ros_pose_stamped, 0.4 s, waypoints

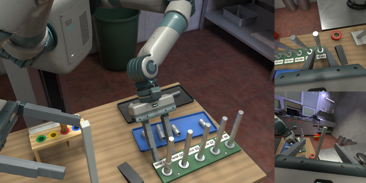R 411 -537 305, 93 28 -24, 31 -94 10, 128. L 564 -317 68, 42 -41 -81, -71 -71 0, 44. Camera 652 -813 728, -25 72 -64, 94 33 1
right_pose: {position: {x: 0.4114, y: -0.5370, z: 0.3050}, orientation: {x: -0.772, y: -0.156, z: -0.613, w: 0.057}}
right_gripper: {position: 0.1280}
left_pose: {position: {x: 0.5641, y: -0.3167, z: 0.0679}, orientation: {x: 0.879, y: -0.364, z: 0.286, w: 0.117}}
left_gripper: {position: 0.0439}

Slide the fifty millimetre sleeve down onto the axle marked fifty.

right_pose: {position: {x: 0.4112, y: -0.5360, z: 0.3056}, orientation: {x: -0.772, y: -0.157, z: -0.613, w: 0.056}}
left_pose: {position: {x: 0.5199, y: -0.2728, z: 0.1363}, orientation: {x: 0.842, y: -0.349, z: 0.381, w: 0.155}}
left_gripper: {position: 0.0688}
